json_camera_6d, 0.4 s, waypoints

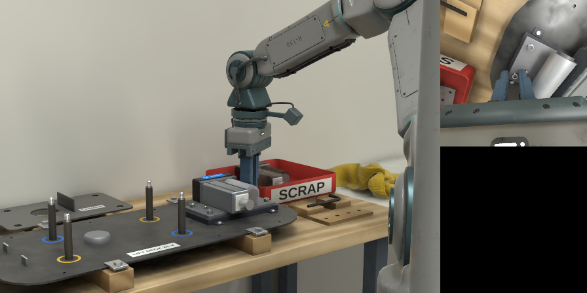R 55 79 1347, 0 98 19, -39 17 -90, 16. Camera 1192, 0 -98 -19
{"arm": {"position": [0.055, 0.079, 1.347], "rotation": [0.919, 0.075, -0.387, -0.394, 0.171, -0.903], "gripper": 0.016}}

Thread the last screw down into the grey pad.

{"arm": {"position": [0.054, 0.070, 1.343], "rotation": [0.920, 0.072, -0.384, -0.391, 0.168, -0.905], "gripper": 0.016}}
